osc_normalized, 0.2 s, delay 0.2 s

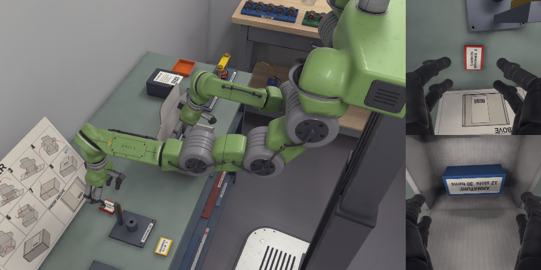R 514 -2 969, 32 3 -95, -10 100 0, 126, tips 19 -75 146, 18 75 147, -18 75 147, -18 -75 146. L 627 333 930, 0 0 -100, 1 100 0, 63, tips 19 40 147, 18 -39 147, -18 -39 147, -18 39 147. Base. Camera 56 866 1921, 28 -65 -70, -91 -42 2

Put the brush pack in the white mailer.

[0.000, 0.000, 0.000, 0.000, 0.000, 0.000, -1.00, 0.000, 0.000, 0.000, 0.000, 0.000, 0.000, 0.000, 0.000, 0.000, 0.000, 0.000, 0.000, 0.002, 0.000, -0.146, 0.000, 0.000, 0.000, -0.01, 0.000, 0.000, 0.000, 0.000, 0.000, 0.000, 0.000, 0.000, 0.000, 0.000, 0.000, 0.000, 0.000, 0.000, 0.000]
